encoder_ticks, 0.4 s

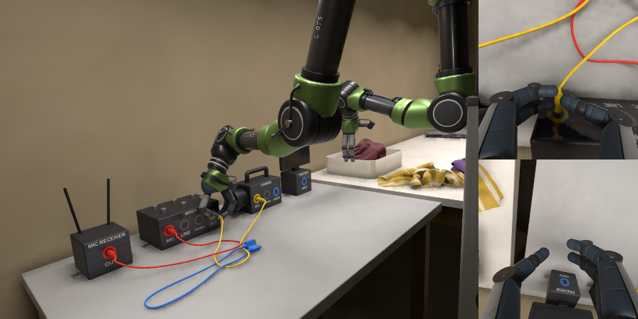R joints 8 -12 119 -34 -86 -122, 400 -330 152, 0 0 -100, -34 94 0, 27, tips 0 -23 146, 12 21 146, -12 21 146. L joints -11 13 73 -39 -93 -79, 533 200 43, 0 0 -100, 3 100 0, 3, tips 0 11 126, 12 -9 129, -12 -10 130. Torso joints 747. Base. Camera -209 768 385, 73 -66 -18, -68 -73 -7
2144,1909,3400,1657,1074,657,27,0,-23,146,12,21,146,-12,21,146,1918,2193,2877,1602,993,1145,3,0,11,126,12,-9,129,-12,-10,130,747,0,0,2048

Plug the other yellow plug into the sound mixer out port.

2144,1913,3394,1657,1073,657,27,0,-22,146,12,21,146,-12,21,146,1921,2230,2832,1599,1013,1158,0,0,-4,117,12,4,121,-12,4,122,747,-1,0,2048
